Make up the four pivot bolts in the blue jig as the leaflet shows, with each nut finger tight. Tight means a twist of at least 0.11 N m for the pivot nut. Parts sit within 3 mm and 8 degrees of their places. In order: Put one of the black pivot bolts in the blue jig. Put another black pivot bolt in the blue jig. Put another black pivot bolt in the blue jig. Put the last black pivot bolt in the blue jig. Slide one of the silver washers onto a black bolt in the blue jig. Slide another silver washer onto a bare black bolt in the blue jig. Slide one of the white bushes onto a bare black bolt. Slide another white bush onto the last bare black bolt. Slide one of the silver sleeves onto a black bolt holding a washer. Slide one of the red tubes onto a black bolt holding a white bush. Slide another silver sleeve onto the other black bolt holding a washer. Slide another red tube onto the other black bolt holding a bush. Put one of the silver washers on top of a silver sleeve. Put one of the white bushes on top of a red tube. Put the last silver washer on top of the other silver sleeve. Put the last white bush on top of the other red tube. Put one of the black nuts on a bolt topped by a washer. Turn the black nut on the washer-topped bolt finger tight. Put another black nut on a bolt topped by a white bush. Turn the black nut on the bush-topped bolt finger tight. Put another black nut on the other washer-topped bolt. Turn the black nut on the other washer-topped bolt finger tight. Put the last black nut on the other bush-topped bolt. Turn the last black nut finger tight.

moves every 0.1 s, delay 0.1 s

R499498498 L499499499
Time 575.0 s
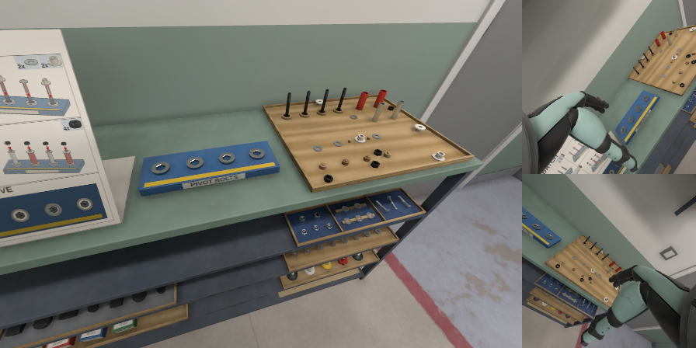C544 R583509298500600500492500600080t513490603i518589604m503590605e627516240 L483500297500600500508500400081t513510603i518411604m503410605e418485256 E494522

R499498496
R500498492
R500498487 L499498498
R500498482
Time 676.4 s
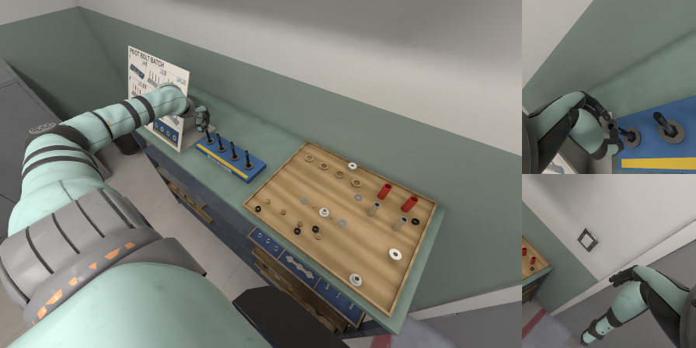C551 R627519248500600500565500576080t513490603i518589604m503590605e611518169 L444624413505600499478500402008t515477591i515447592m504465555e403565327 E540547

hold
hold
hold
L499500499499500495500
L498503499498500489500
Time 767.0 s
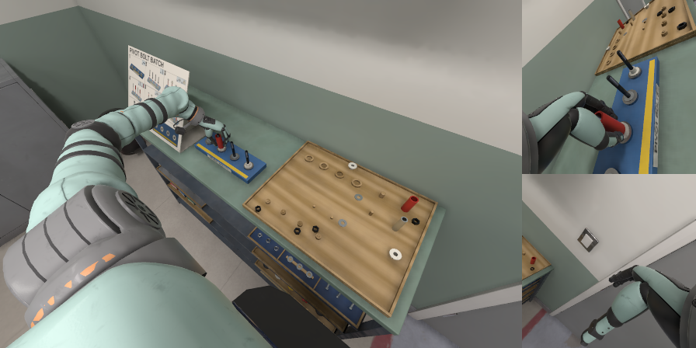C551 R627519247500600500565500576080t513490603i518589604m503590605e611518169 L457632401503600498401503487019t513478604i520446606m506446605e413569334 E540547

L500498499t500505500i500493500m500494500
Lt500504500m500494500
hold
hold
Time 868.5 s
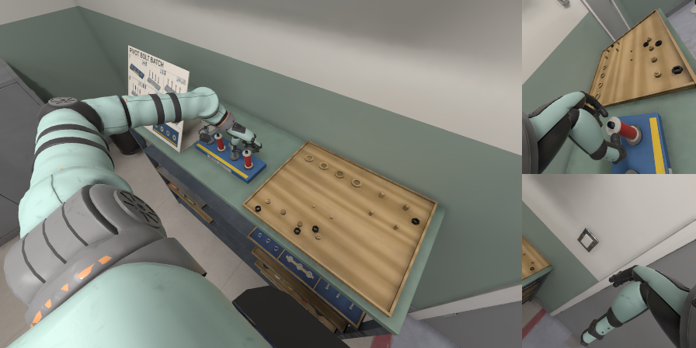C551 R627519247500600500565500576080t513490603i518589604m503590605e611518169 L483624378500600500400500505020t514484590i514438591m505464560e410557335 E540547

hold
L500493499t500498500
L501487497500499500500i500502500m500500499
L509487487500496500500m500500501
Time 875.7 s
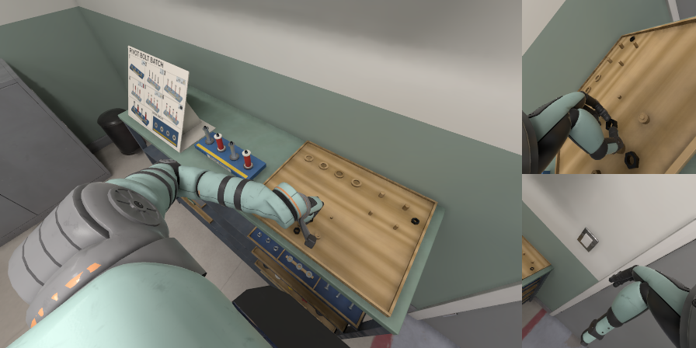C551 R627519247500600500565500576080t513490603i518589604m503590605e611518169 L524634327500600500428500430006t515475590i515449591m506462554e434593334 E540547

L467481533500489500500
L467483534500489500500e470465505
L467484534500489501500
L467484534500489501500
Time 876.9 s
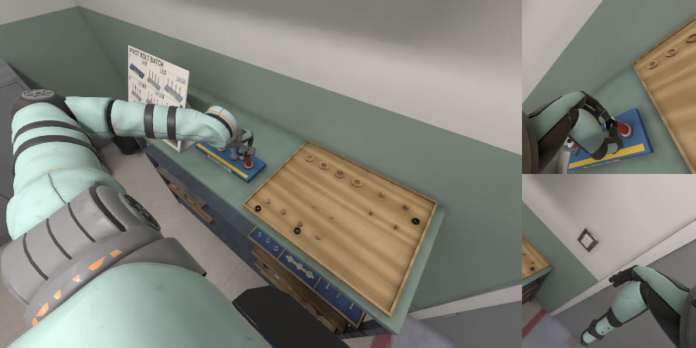C551 R627519247500600500565500576080t513490603i518589604m503590605e611518169 L481616374500600500470500404006t515475590i515449591m506462554e405546330 E540547

L466490534501490500500
L465492534501489501500
L465493534500489501500
L466494535500489500500
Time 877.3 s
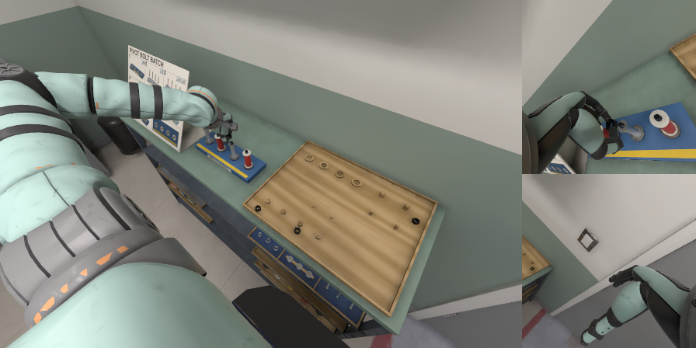C551 R627519247500600500565500576080t513490603i518589604m503590605e611518169 L466612390500600500486500401006t515475590i515449591m506462554e405538329 E540547

L466496535501489500500
L465499534501489501500
L466503533501490501500
L473509527501491500500
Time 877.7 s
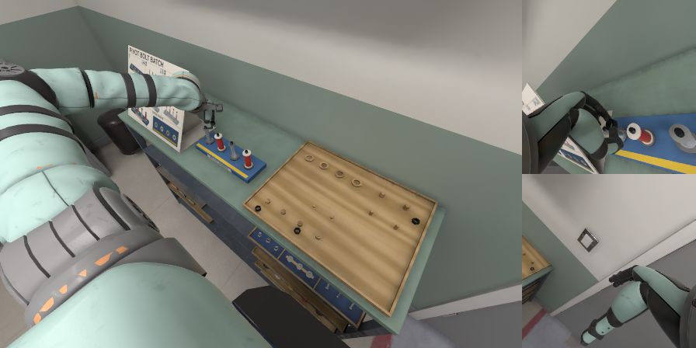C551 R627519247500600500565500576080t513490603i518589604m503590605e611518169 L450612406500600500503500400006t515475590i515449591m506462554e405542330 E540547

L481513519501493500500
L490513510501496501500
L497510502500497501500
L500505499
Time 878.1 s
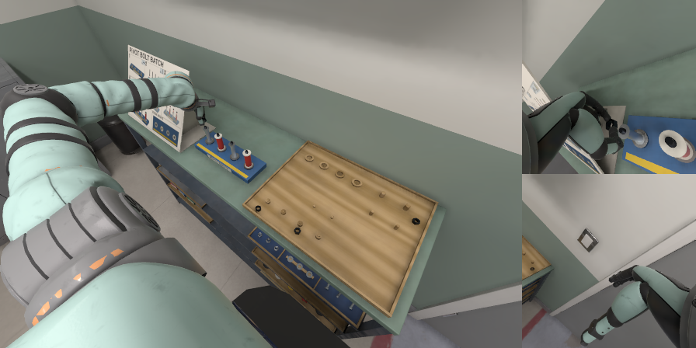C551 R627519247500600500565500576080t513490603i518589604m503590605e611518169 L443617413500600500512500401006t515475590i515449591m506462554e406550331 E540547

hold
hold
hold
hold
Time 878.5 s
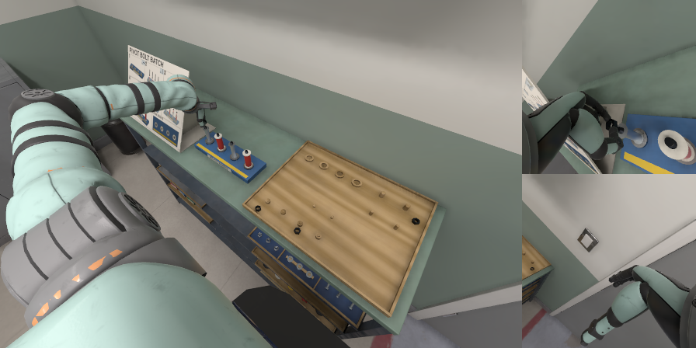C551 R627519247500600500565500576080t513490603i518589604m503590605e611518169 L443618413500600500513500401006t515475590i515449591m506462554e406551331 E540547

hold
L500498498
L501498498
hold
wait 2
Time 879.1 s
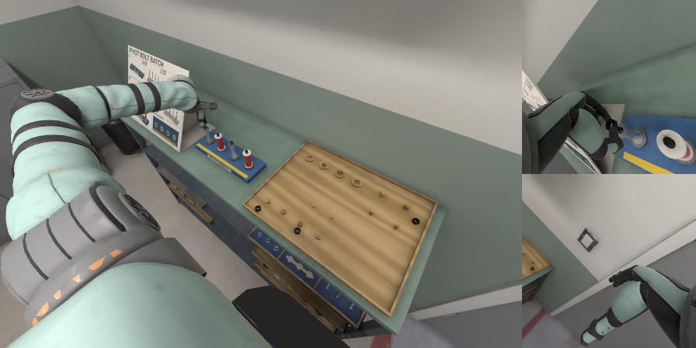C551 R627519247500600500565500576080t513490603i518589604m503590605e611518169 L443618413500600500513500401006t515475590i515449591m506462554e406551331 E540547

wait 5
L499502498
L499506497
L499505498
L499503498
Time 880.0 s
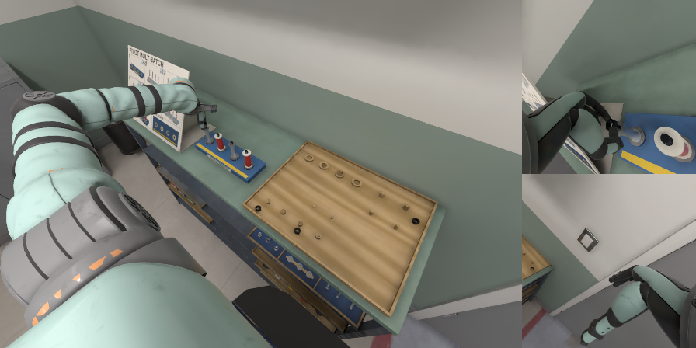C551 R627519247500600500565500576080t513490603i518589604m503590605e611518169 L443621413500600500513500401006t515475590i515449591m506462554e406552331 E540547

L500501499
L500501499
hold
Lt499497499
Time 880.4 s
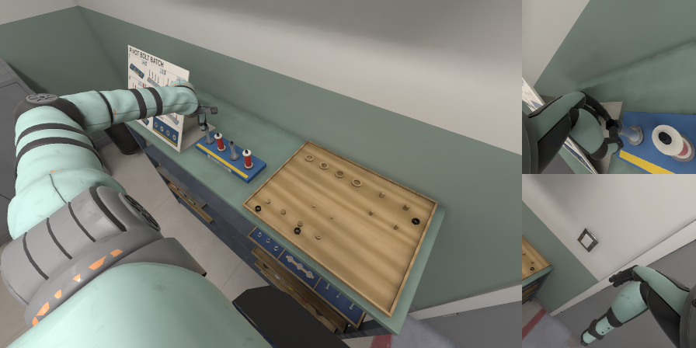C551 R627519247500600500565500576080t513490603i518589604m503590605e611518169 L443622413500600500513500401006t515475590i515449591m506462554e406553331 E540547

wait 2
L500499499500520500500
L501499499499539500500
L500498499500543499500
L499498500501541499500
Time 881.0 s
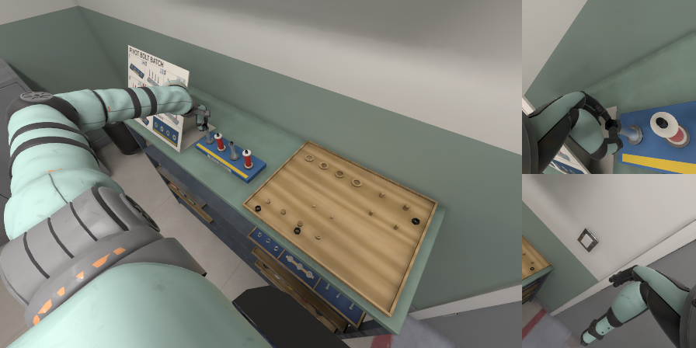C551 R627519247500600500565500576080t513490603i518589604m503590605e611518169 L443622413499600498476498403006t515475590i515449591m506462554e405551330 E540547

L499498501501542500500
L500498500500543499500
L501498499501530499500
L501498499501512499500
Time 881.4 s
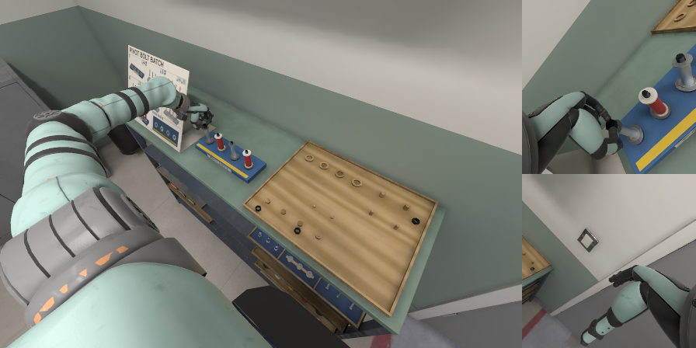C551 R627519247500600500565500576080t513490603i518589604m503590605e611518169 L444622413500600500424500435006t515475590i515449591m506462554e407564331 E540547

L500498498500503500500
L500498498
hold
Lt500499499i500502499
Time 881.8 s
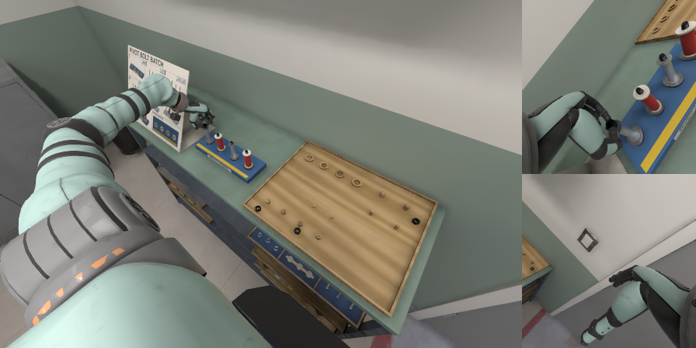C551 R627519247500600500565500576080t513490603i518589604m503590605e611518169 L444622413500600500420500440006t515475590i515449591m506462554e408565331 E540547

Lt500501500i500499500
hold
Lt500502500i500498500
Lt500503501i500498500
Lt499504500i499497500
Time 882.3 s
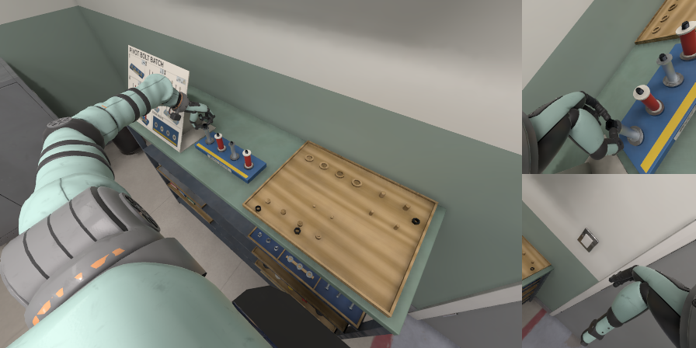C551 R627519247500600500565500576080t513490603i518589604m503590605e611518169 L444622413500600500420500440010t515477590i515447592m506462554e408565331 E540547

Lt499502500i499496500m500500502
L500498499500499500500m500501504
L499498499500484501500t500499500m500500505
L499498499500462501500m500500505
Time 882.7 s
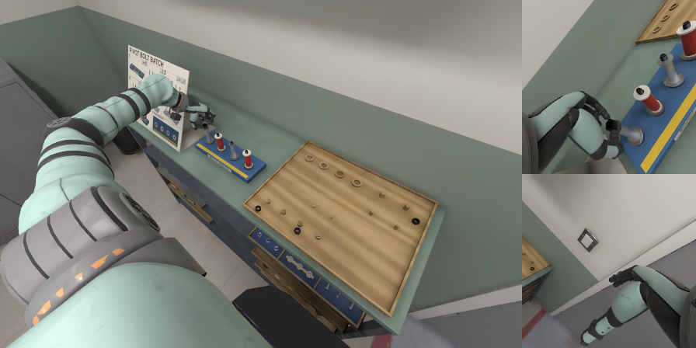C551 R627519247500600500565500576080t513490603i518589604m503590605e611518169 L443622413499600500427499431013t514479591i514443592m506463557e406562330 E540547

L500498497500455500500m500500504e495456500
L500498496501458499500m500501503
L500498497501459499500
L500498499500454500500
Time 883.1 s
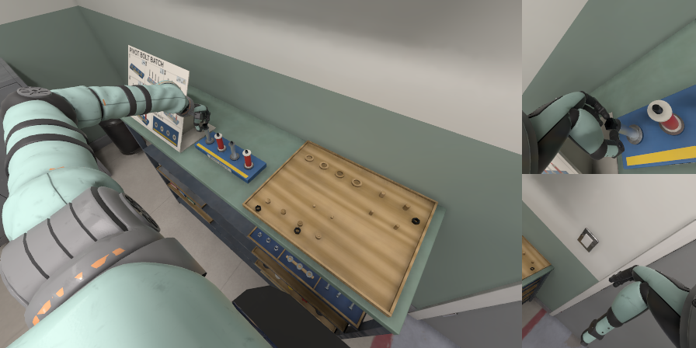C551 R627519247500600500565500576080t513490603i518589604m503590605e611518170 L443622413500600499485499401012t514478591i514443592m506464562e406548331 E540547

L499497500500448500500
L499497500501446500500
L499497499501445501500
L500498498500445501500
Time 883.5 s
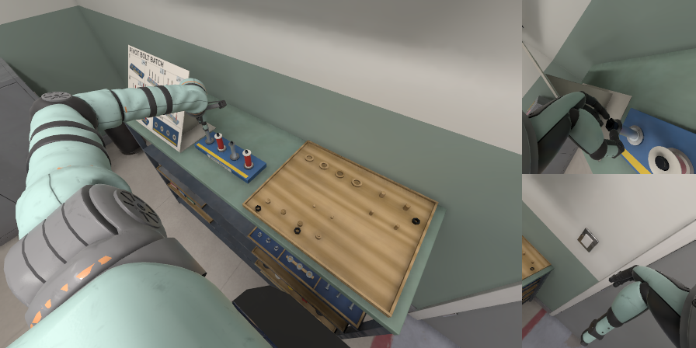C551 R627519247500600500565500576080t513490603i518589604m503590605e611518169 L443622413501600500562499421012t514478591i514443592m506464562e413557336 E540547

L501498498500448501500
L501498498499467502500
L501498498499488502500
hold
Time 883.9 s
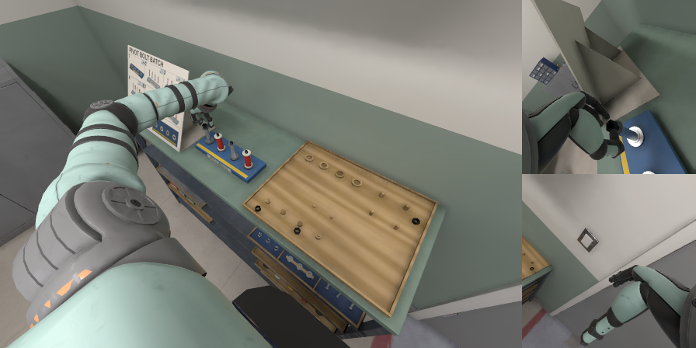C551 R627519247500600500565500576080t513490603i518589604m503590605e611518169 L443621412500600500592500461012t514478591i514443592m506464562e423563342 E540547

hold
L500499498
hold
hold
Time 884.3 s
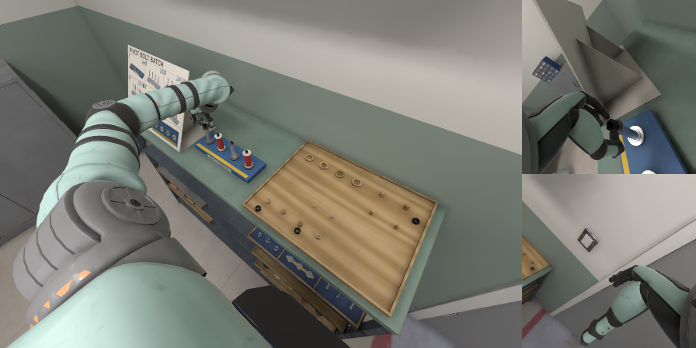C551 R627518247500600500565500576080t513490603i518589604m503590605e611518169 L443621412499600500592501461012t514478591i514443592m506464562e423564342 E540547

L500499499
hold
hold
Lt500498500i500502500
Lt501495500i501505500
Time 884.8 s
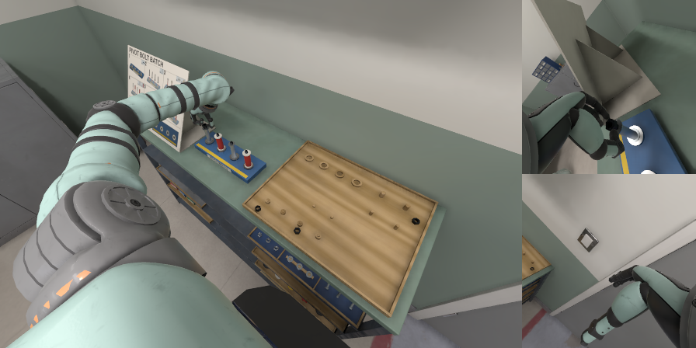C551 R627519247500600500565500576080t513490603i518589604m503590605e611518169 L443622412499600500592501461012t514478591i514443592m506464562e423564342 E540547

hold
L500499499i501505500
Lt500499500i500505500
Lt500501499i500502499
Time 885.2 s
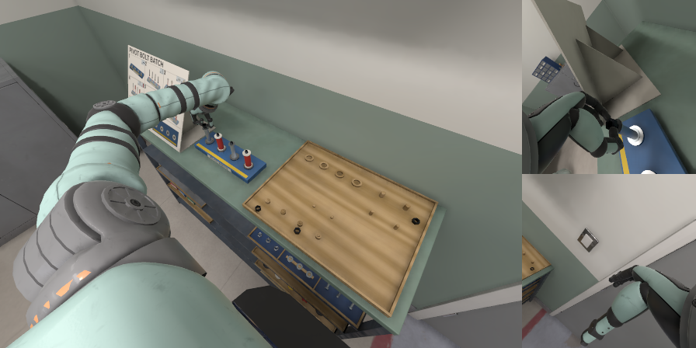C551 R627519247500600500565500576080t513490603i518589604m503590605e611518169 L443622412499600500592501461006t515474591i515448592m506464562e423564342 E540547

Lt500498498i500503498m500500498
Lt500494497i501505497m500500497
L500498499500502500500
L500498499500521499500t501493498i501507498m500500497
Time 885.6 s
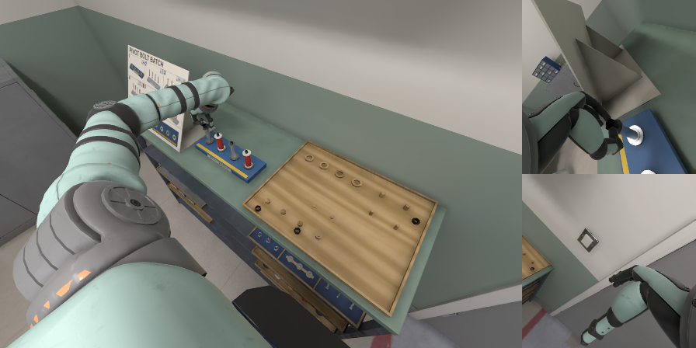C551 R627519247500600500565500576080t513490603i518589604m503590605e611518169 L443622412499600500592501461006t515475590i515449591m506464560e423564342 E540547

L499498500500542499500m500500497
L499498499500552500500i501507497
L499499499500555500500m500500497e473472483
L500499500500555499500
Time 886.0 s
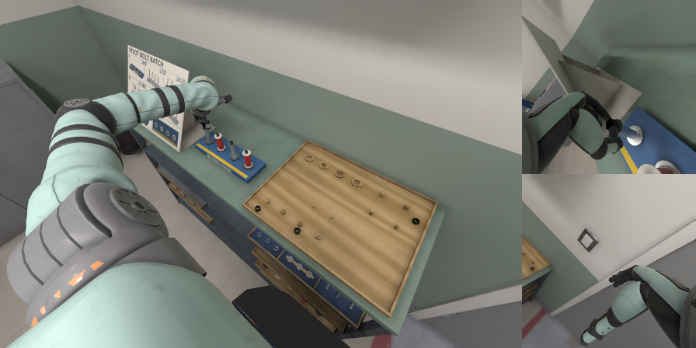C551 R627519247500600500565500576080t513490603i518589604m503590605e611518169 L443622413499600500551500414005t515475590i515449592m506464557e410554335 E540547

L501499499499554498500
L501499499500549499500t500493497m500499498
L500498500501542499500
L500498501501540499500e496518497
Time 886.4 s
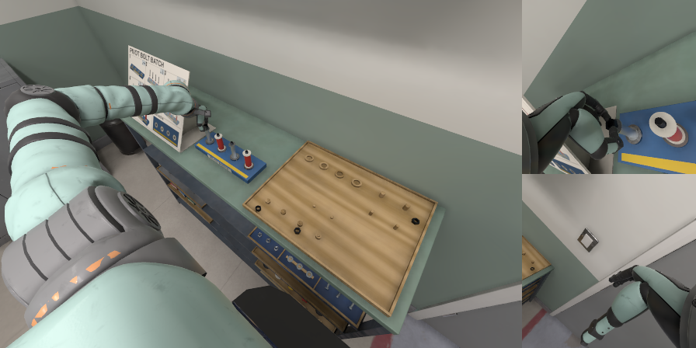C551 R627519248500600500565500576080t513490603i518589604m503590605e611518169 L444622413499600499476499403006t515475590i515449591m506463554e406549331 E540547

L499498501500543499500
L499498500500545499500
L501498499501531498500
L501498498501512499500
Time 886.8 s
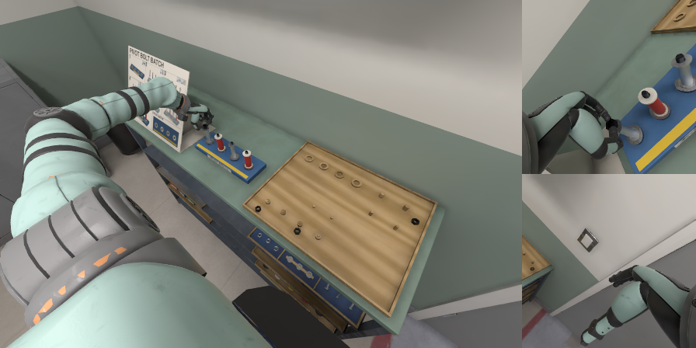C551 R627519248500600500565500576080t513490603i518589604m503590605e611518169 L444622413500600500424500436006t515475590i515449591m506463553e408563331 E540547

hold
L500498498
hold
hold
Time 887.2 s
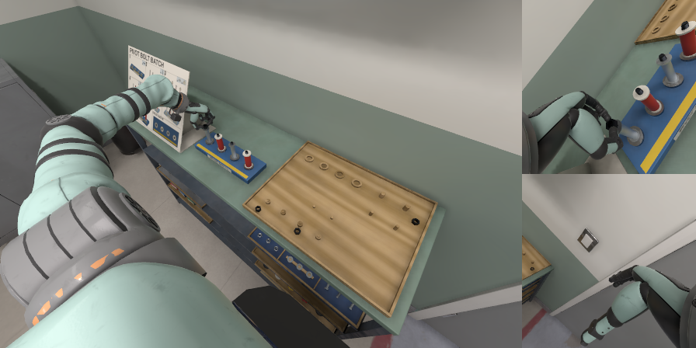C551 R627519247500600500565500576080t513490603i518589604m503590605e611518169 L444622413500600500420500440006t515475590i515449592m506463553e408563332 E540547

hold
L499497499
hold
hold
hold
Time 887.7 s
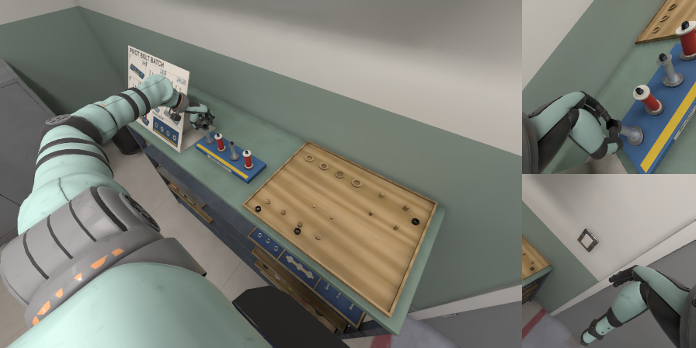C551 R627519247500600500565500576080t513490603i518589604m503590605e611518169 L444622413500600500420500439006t515475591i515449592m506463553e408563331 E540547

Lt500496498i501504498
Lt500499500i500501500
Lt500501500i500499500
Lt500502500i500498500
Lt500503500i500498499
Lt500503501i500497500
Lt500503500
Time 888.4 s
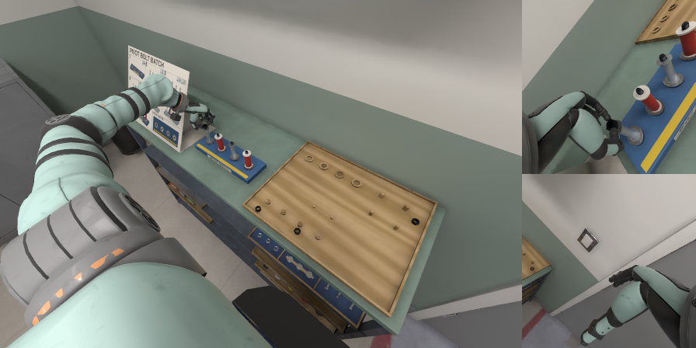C551 R627519248500600500565500576080t513490603i518589604m503590605e611518169 L444622413500600500420500440011t515478591i515446591m506463553e408563332 E540547

Lt500501500i500496500m500500502
Li499498500m500500505
Lm500501506
L500498499500490500500t499499500m500501506
